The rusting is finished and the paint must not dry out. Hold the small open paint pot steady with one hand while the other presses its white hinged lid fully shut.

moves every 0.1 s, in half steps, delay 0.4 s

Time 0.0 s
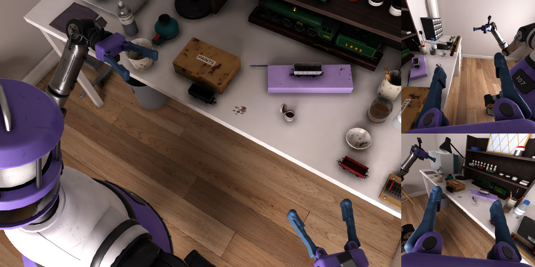C563 R544683296479507598597514520100e504730208 L446682392582507443448465422100e353732389

hold
R500506500 L500506500
R500518500e500518500 L500520500e500518500
R500534500e500536500 L500536500e500536500
R500546500e498544500 L500546500e498544498
R500550500e496544501 L500548500e499544496
R500544500e498542500 L500542500e500542498
R500540500e500540500 L500540500e500540500
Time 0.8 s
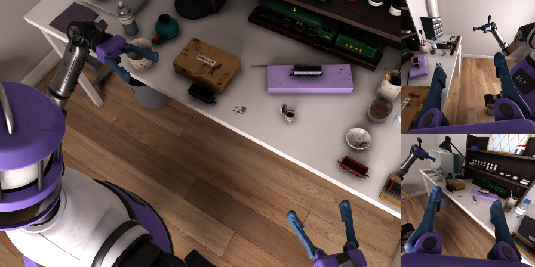C563 R544687296479507598597514520100e504734208 L446686392582507443448465422100e353736389

R500534500e504538499 L500536500e500536502
R500522500e508530499 L500522500e503530507
hold
hold
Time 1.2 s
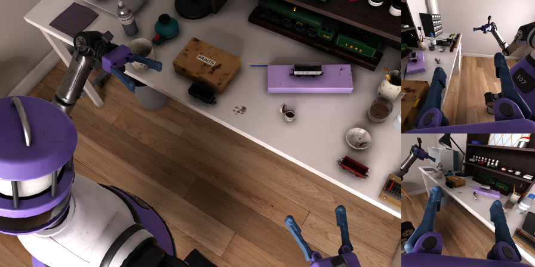C563 R544696296479507598597514520100e503742209 L446695392582507443448465422100e353743388

hold
hold
hold
R504512529496496497466 L530512502505494505460
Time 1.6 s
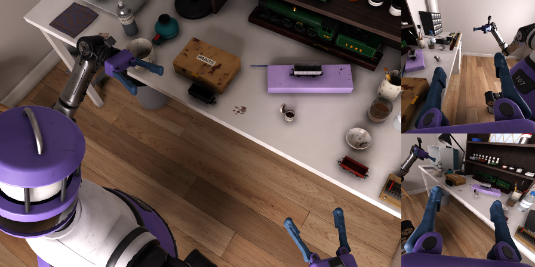C563 R544700296479507598597514520100e504748208 L446699392582507443448465422100e353750389

R508524558493490493500 L562524505509488509460
R513530577489488490500 L584532508512484512460
R512534587487486490500 L592536507514482512460
R513536593485486490500 L598538510514480514460
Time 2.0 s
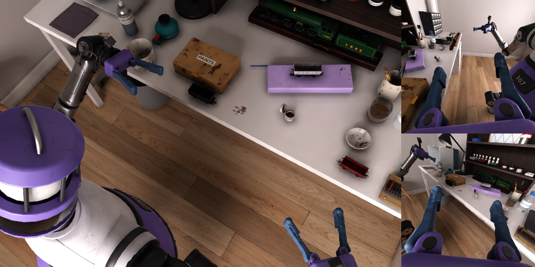C563 R544700297479507597597514520100e504748208 L447699392582508443449466421100e353749389

R515538593487486490500 L598540510516478514460
R513538591488486488500 L596540508516478514460e558486504
R513540591488486488500 L596542508516480514500
R513544589487488490500 L596544510516480514500
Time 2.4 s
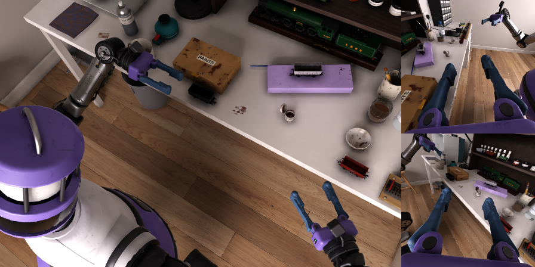C563 R546707315469517594595509529066e516742212 L466707393587521455462469413049e361747392

R514546587487488490500 L594546510514480512500
R516546585487488490500 L590548507514480512500
R516548585490488488500 L590552509514480514500
R512552585490488488500 L590552509514480512500
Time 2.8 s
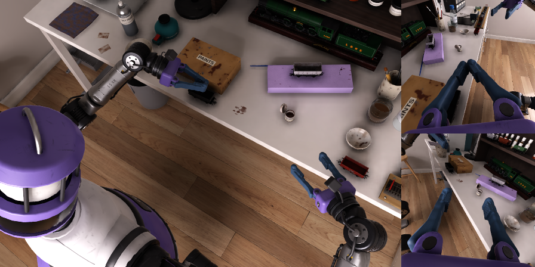C563 R549716335461529587592505540066e531730221 L487716395589536471479477405000e373743394

R512552587487488490500 L590552509514480512500
R512552587487488490500 L590554509514480514500
R510550584489488490500 L586552509514482512500
R508542570491490491500 L570542506513484510500
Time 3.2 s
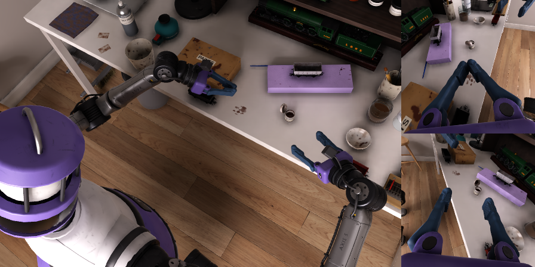C563 R552727354455540580587502549066e540728240 L508727397588547488494486401000e388739392

R507530552493492493500 L552532504509488507500
R504516527495496495500 L528516502
L510504501502498500500
R500500502
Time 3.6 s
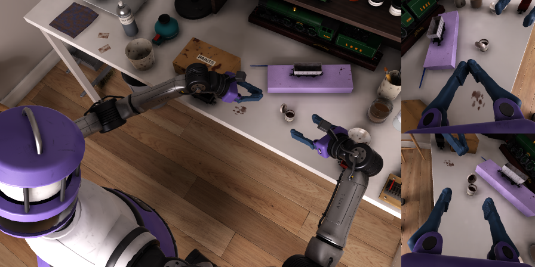C563 R554738372450549571582501557066e541730264 L527739399583556505508497400000e404733386

R500500500
R500502502 L500502500
R493512509 L500506498
R485524518 L502510498
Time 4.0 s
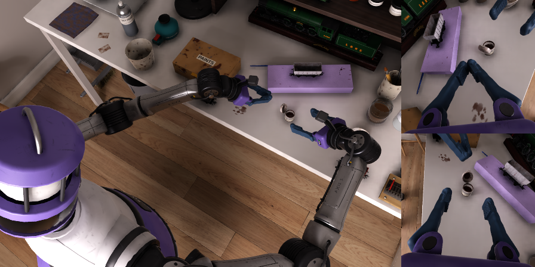C563 R555741378450553568581500559066e541728274 L532742400581557510512500401000e410730383

R482536526 L504510499
R480538529 L504508499
R478530529 L505508497
R480520527 L503508496
R485514522 L502508498
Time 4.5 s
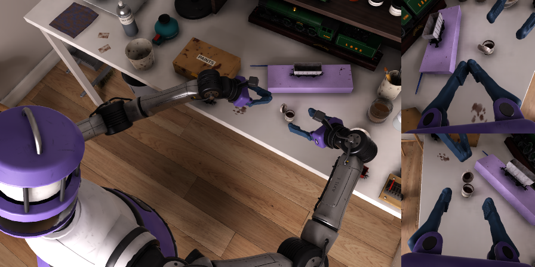C563 R554744380450553568581500559066e540729275 L532743400581557510512500401000e411731382

R487508516 L504506499
R493504509 L502504498
hold
hold
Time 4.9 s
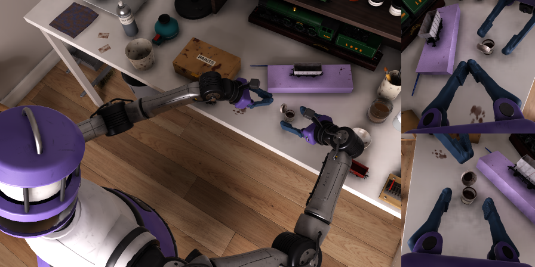C563 R549751386450553568581500559066e537732279 L533745399581557510512500401000e411731382

hold
R502498500500500500460 L507500497
L513502492
L516502488
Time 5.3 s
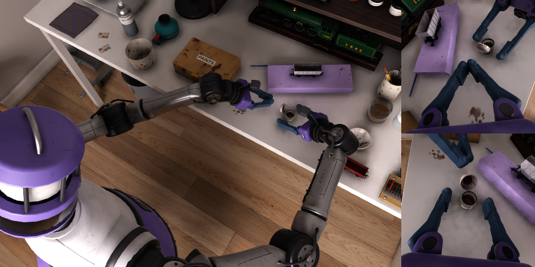C563 R547752388450553568581500559066e536732281 L534746399581557510512500401000e411731381

L516504490
L516502490e513488496
R500500498500500500496 L514502490e510486499
L514494488e512482500
R500500500 L516486488e514476502
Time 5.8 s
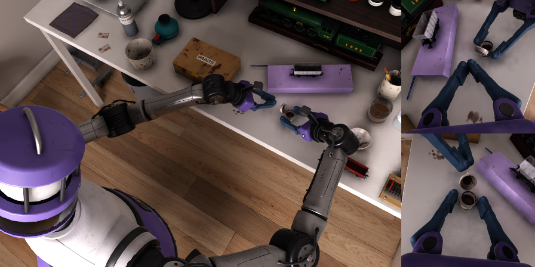C563 R547752388450553568581500559028e536732281 L536746397581557510512500401000e414730379

L520484489e516472500
L522484489
L524484489
L524486485e524472487
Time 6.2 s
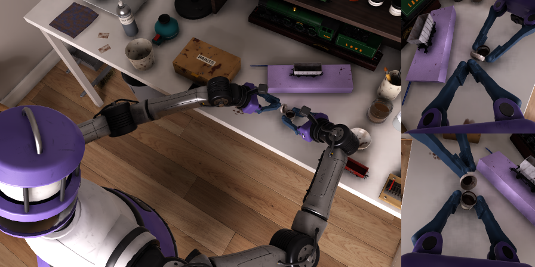C563 R547752388450553568581500559028e536732281 L539746395581557510512500401000e416727379

L524490485e522470489
L522496485e520476487
L521504483
L519508481
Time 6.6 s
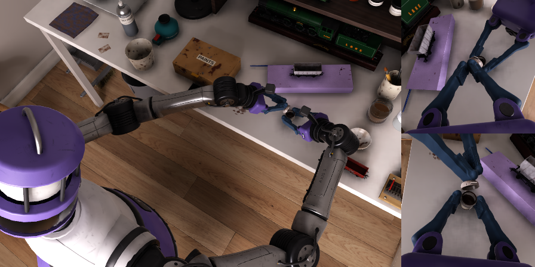C563 R547752388450553568581500559028e536732281 L545742392581557510512500401000e422720377

L512516486
L503524496
L498524500
L498528502
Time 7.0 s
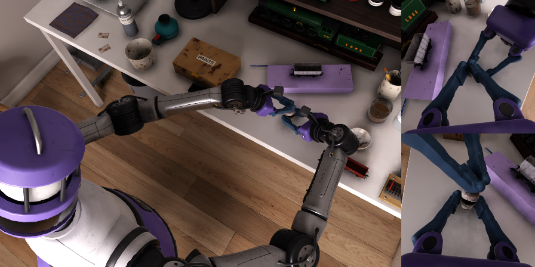C563 R547752388450553568581500559028e536732281 L549742389581557510512500401000e425716374

hold
L500526502
L500512502
L498494502
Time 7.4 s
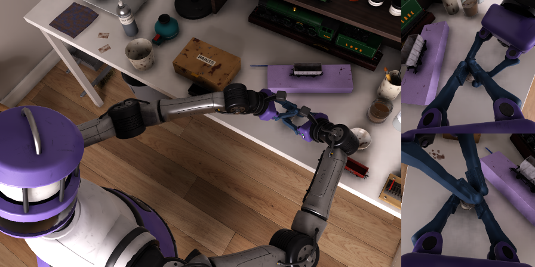C563 R547752388450553568581500559028e536732281 L551744387582556510512501401000e426717372

L486472500
L476456497
L482470499
hold
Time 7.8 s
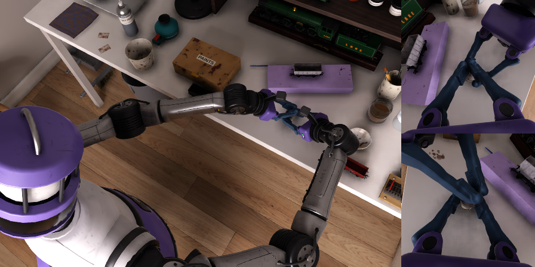C563 R547752388450553568581500559028e536732281 L551744387582556510512501401000e426716372

L500500500
hold
R500500500500500500538 L498498500500500500540
L490490499500500500540
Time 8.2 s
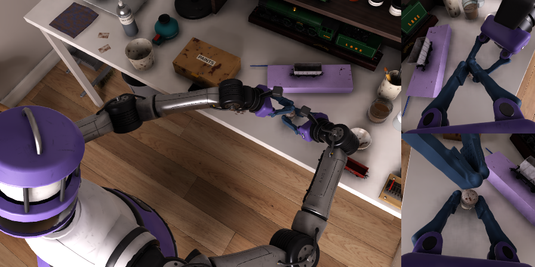C563 R547752388450553568581500559028e536732281 L547737387581557510513500401000e423716377

L480482497500500500540
L474478496500500500540
L472476496500500500540
R503496494 L470474498500500500526
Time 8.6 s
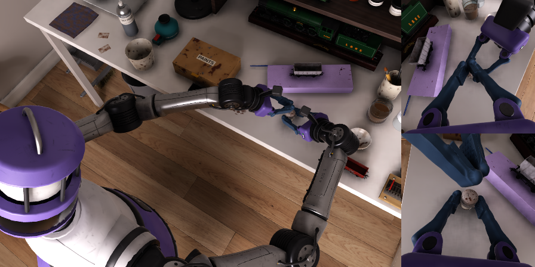C563 R547752388450553568581500559036e536732281 L546736387581557510512500401000e422716378

R510492487 L470474498
R518486476 L470474496
R523478467 L470472496
R526468463 L470472498
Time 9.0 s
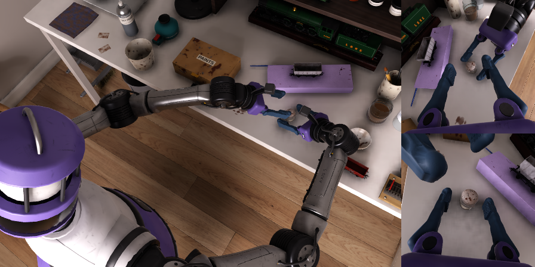C563 R547752388450553568581500559066e536732281 L541731386581557511513500401064e419718382

R528458464 L470474496
R526448463 L472476496
R526442463 L476476497
R522448471e510482489 L478480497
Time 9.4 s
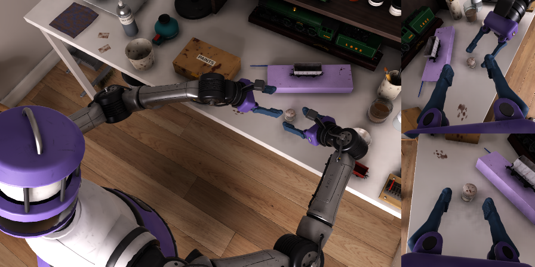C563 R552746381450553568581500559066e539730276 L533725385581557511513500401066e413718388

R517460478 L482484497
R508478487 L490492501
hold
hold
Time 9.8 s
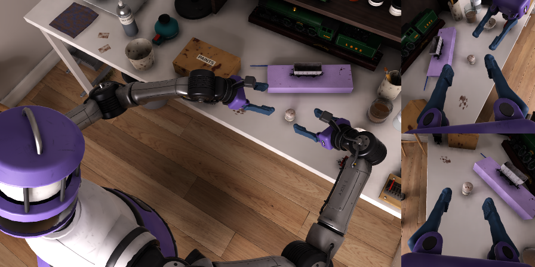C563 R557736374450553568581500559066e542726272 L528720384582557510512500401066e410717391

hold
hold
hold
hold
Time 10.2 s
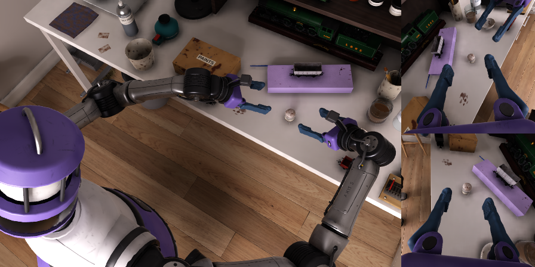C563 R559732372450553568581500559066e543724271 L526718384581557510513500401066e408717392

hold
hold
hold
hold
